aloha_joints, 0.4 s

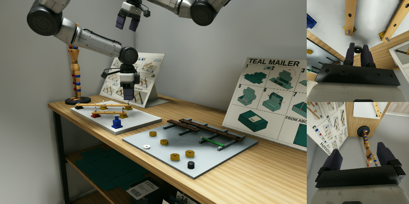R joints 54 -17 -57 73 39 -90 10, 494 237 396, 15 35 -93, -85 53 6, 94. L joints 31 48 -85 110 37 -69 -26, 298 221 100, 0 0 -100, 99 -11 0, 20. Torso joints 541. Camera -702 146 336, 97 -3 -25, -3 -100 -1
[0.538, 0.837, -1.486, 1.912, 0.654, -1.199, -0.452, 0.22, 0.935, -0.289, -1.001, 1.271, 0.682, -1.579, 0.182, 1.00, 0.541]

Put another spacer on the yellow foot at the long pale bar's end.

[0.638, 0.764, -1.441, 1.698, 0.805, -1.166, -0.626, 0.00, 0.934, -0.289, -1.001, 1.271, 0.683, -1.580, 0.182, 1.00, 0.542]
